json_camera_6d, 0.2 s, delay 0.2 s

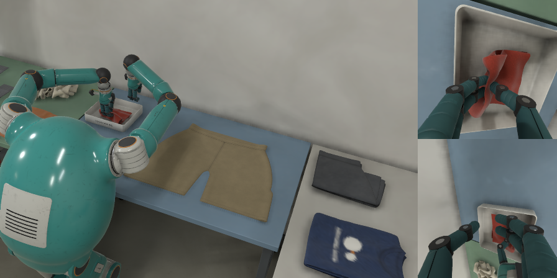R -338 -213 2103, -4 48 88, -31 83 -47, 27, tips 0 -22 145, 12 21 146, -12 21 146. L -485 -128 2171, -4 67 74, 27 -71 65, 0, tips 0 11 146, 12 -5 147, -12 -6 147. Base. Camera 2093, 9 -80 -60
{"right": {"position": [-0.338, -0.213, 2.103], "rotation": [0.950, 0.291, -0.114, -0.310, 0.829, -0.466], "gripper": 0.027, "thumb": [0.000, -0.022, 0.145], "index": [0.012, 0.021, 0.146], "middle": [-0.012, 0.021, 0.146]}, "left": {"position": [-0.485, -0.128, 2.171], "rotation": [-0.962, -0.224, 0.155, 0.270, -0.708, 0.652], "gripper": 0.000, "thumb": [0.000, 0.011, 0.146], "index": [0.012, -0.005, 0.147], "middle": [-0.012, -0.006, 0.147]}, "base": [0.000, 0.000, 0.000]}

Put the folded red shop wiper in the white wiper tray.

{"right": {"position": [-0.338, -0.213, 2.103], "rotation": [0.950, 0.291, -0.114, -0.310, 0.829, -0.466], "gripper": 0.027, "thumb": [0.000, -0.023, 0.145], "index": [0.012, 0.022, 0.147], "middle": [-0.012, 0.021, 0.146]}, "left": {"position": [-0.488, -0.117, 2.174], "rotation": [-0.955, -0.240, 0.174, 0.294, -0.695, 0.656], "gripper": 0.000, "thumb": [0.000, -0.004, 0.139], "index": [0.012, 0.007, 0.142], "middle": [-0.012, 0.006, 0.142]}, "base": [0.000, 0.000, 0.000]}
